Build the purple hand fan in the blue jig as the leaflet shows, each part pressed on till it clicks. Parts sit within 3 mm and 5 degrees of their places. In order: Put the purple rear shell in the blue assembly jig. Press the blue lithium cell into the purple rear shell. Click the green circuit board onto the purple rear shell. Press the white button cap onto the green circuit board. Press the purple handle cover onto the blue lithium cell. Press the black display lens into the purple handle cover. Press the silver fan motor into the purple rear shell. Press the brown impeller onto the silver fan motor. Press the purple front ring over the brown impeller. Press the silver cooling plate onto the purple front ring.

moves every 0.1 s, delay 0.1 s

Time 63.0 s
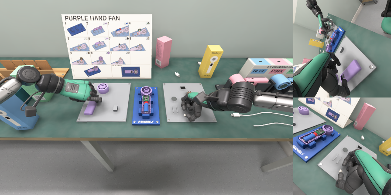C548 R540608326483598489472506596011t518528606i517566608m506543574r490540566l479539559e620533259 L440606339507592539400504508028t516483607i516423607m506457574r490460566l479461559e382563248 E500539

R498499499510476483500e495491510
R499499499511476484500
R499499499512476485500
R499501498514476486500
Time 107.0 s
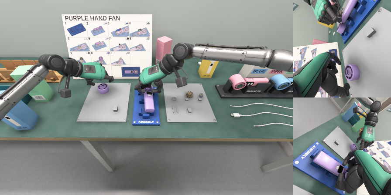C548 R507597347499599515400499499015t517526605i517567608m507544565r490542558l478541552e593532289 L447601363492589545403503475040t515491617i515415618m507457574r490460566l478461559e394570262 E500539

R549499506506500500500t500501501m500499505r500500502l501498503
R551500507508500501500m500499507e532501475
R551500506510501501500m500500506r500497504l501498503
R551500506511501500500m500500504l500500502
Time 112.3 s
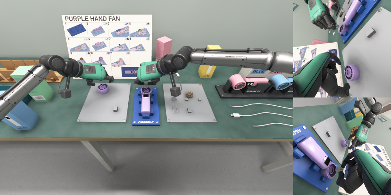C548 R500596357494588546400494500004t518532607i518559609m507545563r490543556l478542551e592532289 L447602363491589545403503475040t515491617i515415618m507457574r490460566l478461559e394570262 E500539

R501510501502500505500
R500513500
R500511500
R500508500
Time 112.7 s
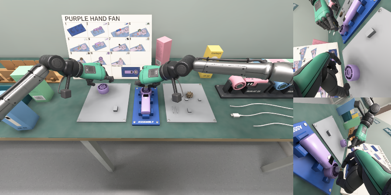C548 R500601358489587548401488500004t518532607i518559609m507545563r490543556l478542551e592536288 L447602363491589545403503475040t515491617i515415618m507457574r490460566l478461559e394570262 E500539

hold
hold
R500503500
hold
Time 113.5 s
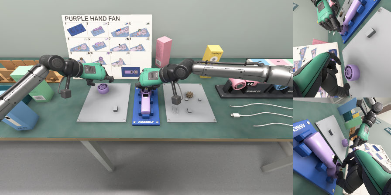C548 R500602357489587548401488500005t518532607i518559609m507545563r490543556l478542551e593537288 L447602363491589545403503475040t515491617i515415618m507457574r490460566l478461559e394570262 E500539

R500498500t500498500i500503500
Rt500496500i499506500m500499504r500499502l500499501
Rt499498499m500499506r500498506l501498505
Rm500500506r500499504l500499503
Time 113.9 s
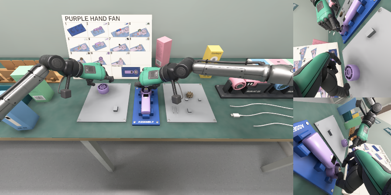C548 R500601358489587548401488500010t518528607i518563608m507544565r490542557l478541552e593537288 L447602363491589545403503475040t515491617i515415618m507457574r490460566l478461559e394570262 E500539

Rm500500506r500497504l501499505
R500499500497500499500m499500506r500498504l500500503
R500499501493500499500l500500502
R500499501489500498500m500500502r500500502l500500502
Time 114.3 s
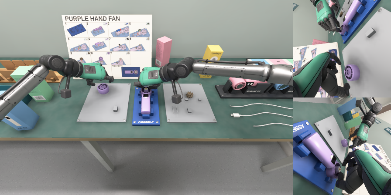C548 R500601358490589545401489500011t517528606i517565608m506543573r490539563l478540557e592537289 L447602363491589545403503475040t515491617i515415618m507457574r490460566l478461559e394570262 E500539

R500499501485500497500r500500502e487500507
R500500501483500497500i500500499
R499500501483500497500r500501501l501499501
R499500500483500497500r500501501
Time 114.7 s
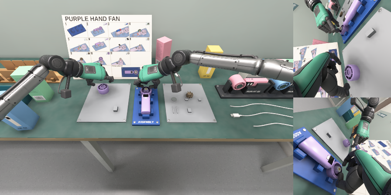C548 R500601357493597525400493502011t517528606i517565608m506543574r490539565l478540559e585538292 L447602363491589545403503475040t515491617i515415618m507457574r490460566l478461559e394570262 E500539

R500499500484500497500
R500499500487500498500
R500500500492500499500t500503500i500498500
R500498500496500499500t500505500i500495500
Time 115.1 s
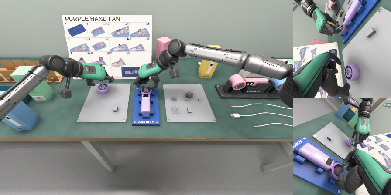C548 R500601356496600503400496504011t517528606i517565607m506543574r490540566l479539560e579539295 L447602363491589545403503475040t515491617i515415618m507457574r490460566l478461559e394570262 E500539

R500497500
Ri500495500
Rt500502500i500497500
hold
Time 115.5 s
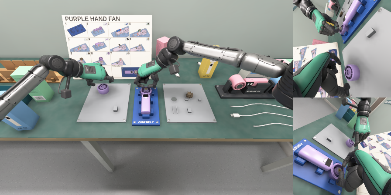C548 R500601356497600501400497504003t517533606i518560608m506543574r490540566l479539560e578539295 L447602363491589545403503475040t515491617i515415618m507457574r490460566l478461559e394570262 E500539

Rt500502500i500499500
Rt501503498i501495498m500500499r500500499l500500499
Rt501500500i500499500m500500501r499500500l500499500
Rt501502498i501496498m499500500l500500499
R500503500t500500501i500502501m500500501l500500501
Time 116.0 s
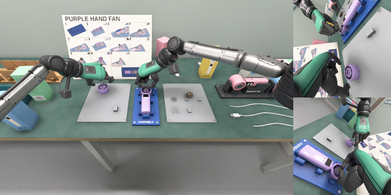C548 R500601356497600501400497504000t518536606i519557607m507543574r490540566l479539559e578539295 L447602363491589545403503475040t515491617i515415618m507457574r490460566l478461559e394570262 E500539

R500507499t499500501
R499510499r501500500
R500511500e498502501
R500513500
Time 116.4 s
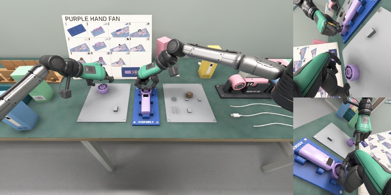C548 R499603356497600502400497504000t517536605i519558607m507543574r490540566l479539560e577540295 L447602363491589545403503475040t515491617i515415618m507457574r490460566l478461559e394570263 E500539

R500516500i499501501
hold
Rt501505500i500497500m500500498r500500498l500500498
R500514500t502511497i502491497m500500497r500500497l501500497
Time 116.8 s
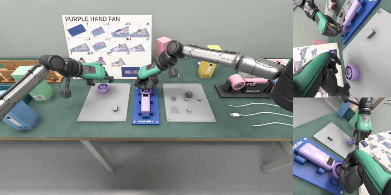C548 R499604357496600502400496504000t517536604i519558605m507543574r490540566l479539560e577540296 L447601363491589545403503475040t515491617i515415618m507457574r490460566l478461559e393570263 E500539

Rt503517492i503486493m500500497
R500513499t502517492i502486493m500500498r500500498l501500498
R500509499t501511496i501491496r500500499l500501500
R500506500t501502501i500499501m500500502r500500502l500500501
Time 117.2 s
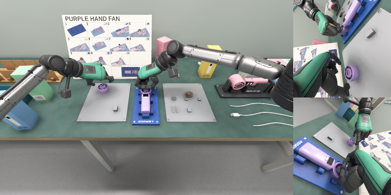C548 R500604357497600502400496504000t517538603i519556605m507543571r491540563l479539557e577540296 L447601363491589545403503475040t515491617i515415618m507457574r490460566l478461559e393570263 E500539

R500502500t500496503i499505503l500500502
R500499500t500493503i499507503
Rt500491504i498509503m500500502r499500502l500500502
R500500499t500492503i499507503l500500501
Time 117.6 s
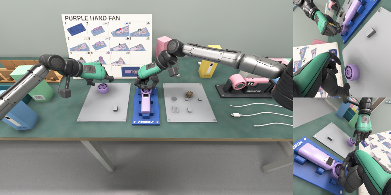C548 R500603356497600501400497504004t517534605i518562607m507543573r490540565l479539559e577540295 L447601363491589545403503475040t515491617i515415618m507457574r490460566l478461559e394570262 E500539

Rt500494503i499502501
R501499500t500495502i500499500
R501494500
R503488500t500496500i500502499
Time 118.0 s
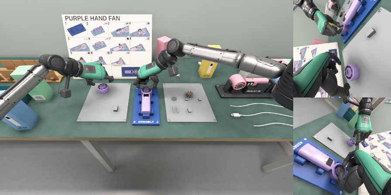C548 R500602356497600501400497504011t517528608i518564608m507543574r490540566l479539560e578539295 L447601363491589545403503475040t515491617i515415618m507457574r490460566l478461559e394570262 E500539

R514485499500503500500t499493499i499508499
R526487499500507500500t498490499i498513499e525489491
R538492499500515501500i499510500e536488485
R544497498499522501500t500496500e541488479
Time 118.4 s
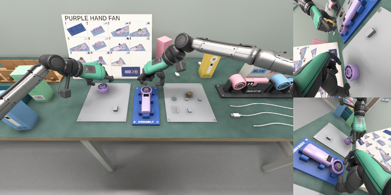C548 R510597356497600502401497515026t516518607i516575607m507543574r490540566l479539560e588535291 L447601363492589545403503475040t515491617i515415618m507457574r490460566l478461559e394570262 E500539

R542499498499528500500e539486476
R537500498500531500500e532482477
R535500498500532500500e526480479
R535500499500532500500e522481480
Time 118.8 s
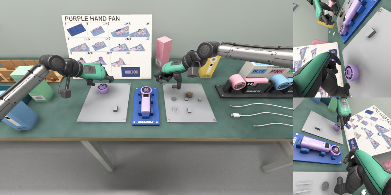C548 R527597356498600503418496556028t516517607i516577608m507543574r490540566l479539560e602528281 L447601363491589545403503475040t515491617i515415618m507457574r490460566l478461559e394570263 E500539

R538502499499531500500e520484479
R542503499499528501500e519491479
R541509499500520501500e516499482
R535518499500512500500
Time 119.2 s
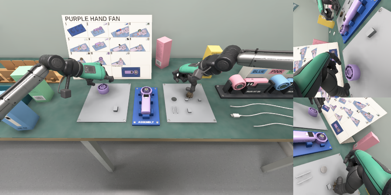C548 R544599355498600504446495584028t516517607i516577608m507543574r490540566l479539560e611524273 L447602363491589545403503475040t515491617i515415618m507457574r490460566l478461559e394570263 E500539

R522518500500506499500
R510517500
R503510500
R501503500500500500500
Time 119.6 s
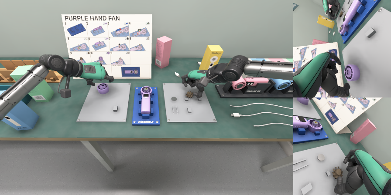C548 R551606355499600504450496587028t516517607i516577608m507543574r490540566l479539560e612527271 L447601363491589545403503475040t515491617i515415618m507457574r490460566l478461559e394570262 E500539

R500499500
hold
R500500500
R500504499500500499500
R501509499500501499500
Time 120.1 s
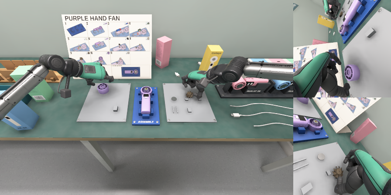C548 R551606355499600504450496587028t516517607i516577608m507543574r490540566l479539560e612527271 L447601363491589545403503475040t515491617i515415618m507457574r490460566l478461559e394570262 E500539

R500511499
R500511499t500504500i500497500
R500508499t500506500i500495500
R500504500i500495500
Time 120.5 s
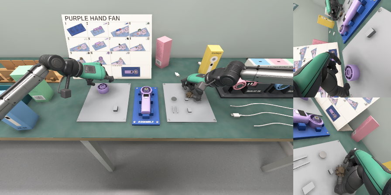C548 R551611355500600504451496587025t516519607i516575608m507543574r490540566l479539560e612529272 L447601363491589545403503475040t515491617i515415618m507457574r490460566l478461559e394570262 E500539

R500501500i501495500
Ri501495500
Rt500498499i500499499r500500499
Rt500501499i500497499m500500497r500500497l500500498
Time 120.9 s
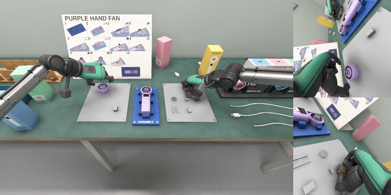C548 R551611355500600504451496587020t516522607i517570608m507543574r490540566l479539560e612529272 L447601363491589545403503475040t515491617i515415618m507457574r490460566l478461559e394570262 E500539

Rt500503499l501500497
Rt501505499i501495499m500500497r500500497
Rt501505499m500500497r500500497l501501497
Rm500500497r500500497
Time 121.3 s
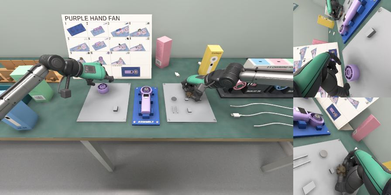C548 R551611355500600504451496587020t516522607i517570608m507543571r490540563l479539557e612529272 L447601363491589545403503475040t515491617i515415618m507457574r490460566l478461559e394570262 E500539

R500499500m500500497r500500497l500500498
R500495500m500500497r500501497l500500498
R500489500
R500478500m500500497r500501498l500501498e503489495
